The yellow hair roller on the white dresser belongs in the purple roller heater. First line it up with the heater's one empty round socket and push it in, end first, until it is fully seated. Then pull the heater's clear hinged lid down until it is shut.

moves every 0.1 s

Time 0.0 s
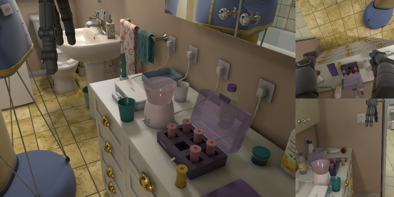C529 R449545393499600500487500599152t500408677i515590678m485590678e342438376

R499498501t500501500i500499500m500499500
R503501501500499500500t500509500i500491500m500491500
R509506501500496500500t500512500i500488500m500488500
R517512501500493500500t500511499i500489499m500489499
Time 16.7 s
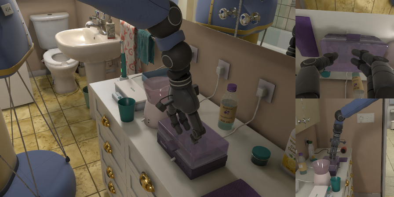C529 R530619415519598510454500589037t500469677i515528676m485529678e421480379

Ri500501503
hold
Ri500502504
R498505498t500495500i500507504m500505500
R497499498t500487500i500518504m500513500
R496489498t500485500i500525503m500515500
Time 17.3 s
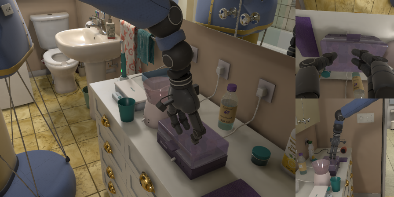C529 R530618415518598510454499589046t500464677i515530678m485534678e420480379

R493473498t500489500i500526501
R489458497i500512499m500506500
R483454495i500498498
R481458492i500493499
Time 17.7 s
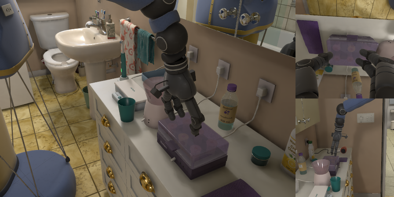C529 R525605413520598509454501589072t500454677i515552679m485545678e411474375

R483469493i500494499
R488481494
R494491498
R497496500500500501500
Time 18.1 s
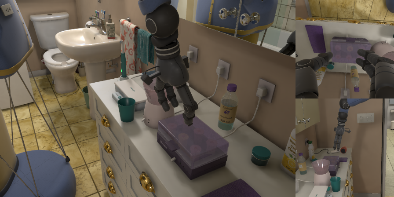C529 R521596410520598509454501589070t500453677i515546678m485545678e405471373

hold
R499498501
hold
R499498501
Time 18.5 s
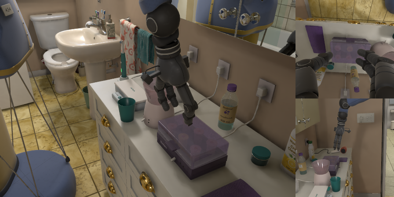C529 R520596410519598510454500589070t500453677i515546678m485545678e405471373

hold
hold
hold
hold
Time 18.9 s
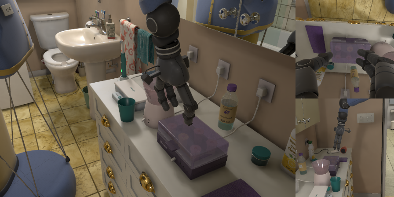C529 R520596410519598510454500589070t500453677i515546678m485545678e405471373

done
